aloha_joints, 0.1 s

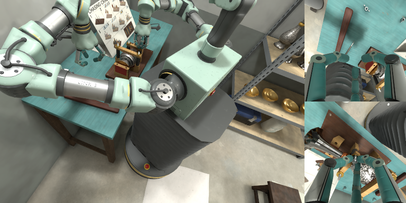R joints 91 30 -79 115 -128 124 101, 427 -100 951, 0 0 -100, -52 85 0, 10, tips 0 -15 146, 10 6 145, -7 10 147. L joints 110 53 -89 119 -114 122 18, 405 249 1028, 0 0 -100, 99 -13 0, 32, tips 0 25 132, 21 -12 133, -21 -12 133. Torso joints 307. Base. Camera -83 478 1522, 27 -50 -83, -71 -68 18
[1.917, 0.922, -1.555, 2.076, -1.982, 2.131, 0.309, 0.23, 0.000, 0.025, 0.132, 0.021, -0.012, 0.133, -0.021, -0.012, 0.133, 1.580, 0.517, -1.387, 2.006, -2.242, 2.163, 1.765, 0.07, 0.000, -0.015, 0.146, 0.010, 0.006, 0.145, -0.007, 0.010, 0.147, 0.307, 0.000, 0.000, 0.000]

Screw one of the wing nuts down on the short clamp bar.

[1.917, 0.922, -1.555, 2.077, -1.982, 2.132, 0.311, 0.23, 0.000, 0.024, 0.132, 0.021, -0.012, 0.133, -0.021, -0.012, 0.133, 1.509, 0.508, -1.293, 2.006, -2.353, 2.290, 2.348, 0.00, 0.000, -0.001, 0.139, -0.004, -0.002, 0.137, 0.009, -0.009, 0.134, 0.307, 0.000, 0.000, 0.000]
